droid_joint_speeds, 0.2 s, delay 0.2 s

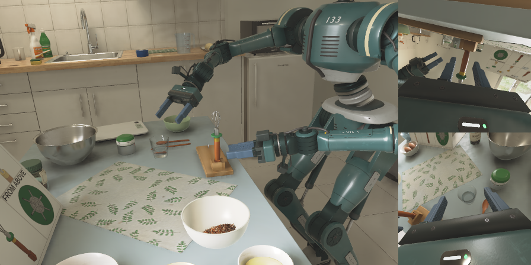R joints 73 36 -85 92 35 -42 -128, 638 -87 129, 75 33 -57, 41 -91 1, 87. L joints 21 49 -53 108 -36 -14 -96, 521 138 65, 83 -53 -18, 54 84 0, 40. Torso joints 331. Base. Camera 917 936 450, -33 -88 -34, -93 37 -5

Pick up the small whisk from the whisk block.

[0.00, 0.00, 0.00, 0.00, 0.00, 0.00, 0.00, 0.21, 0.23, -0.21, -0.13, -0.30, 0.07, 0.04, -0.04, 0.71, 0.000, 0.000, 0.000, 0.00]
